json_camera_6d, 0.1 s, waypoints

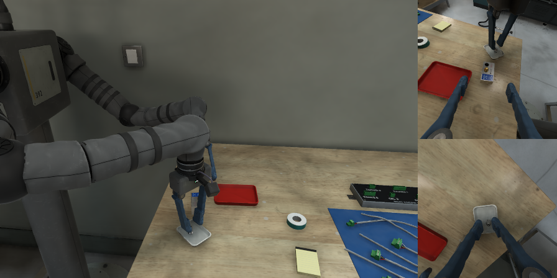R -44 219 689, 0 91 41, -73 28 -63, 22. L -39 122 848, 4 93 -35, -100 2 -6, 95. Camera 528, 0 -91 -41
{"right": {"position": [-0.044, 0.219, 0.689], "rotation": [0.685, 0.299, -0.664, -0.728, 0.279, -0.626], "gripper": 0.022}, "left": {"position": [-0.039, 0.122, 0.848], "rotation": [0.049, -0.356, -0.933, -0.998, 0.022, -0.061], "gripper": 0.095}}

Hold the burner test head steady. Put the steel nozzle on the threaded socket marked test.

{"right": {"position": [-0.045, 0.239, 0.697], "rotation": [0.694, 0.290, -0.659, -0.720, 0.283, -0.634], "gripper": 0.022}, "left": {"position": [-0.038, 0.159, 0.841], "rotation": [0.051, -0.361, -0.931, -0.998, 0.022, -0.063], "gripper": 0.062}}
